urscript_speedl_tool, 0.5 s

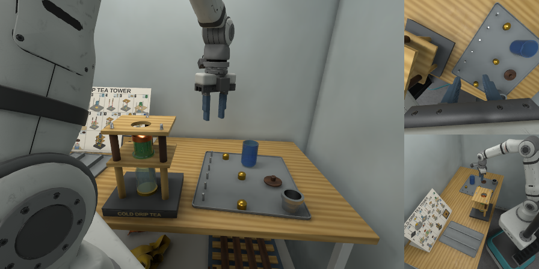R 39 169 591, -1 100 -1, 85 1 53, 43. Base. Camera 414, 1 37 93, 100 -2 0

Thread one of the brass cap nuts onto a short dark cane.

speedl(in_tool([-0.049, 0.164, 0.165, -0.02, 0.01, -0.58]), a=5)
rq_move(155)
set_base([0.000, 0.000, 0.000])
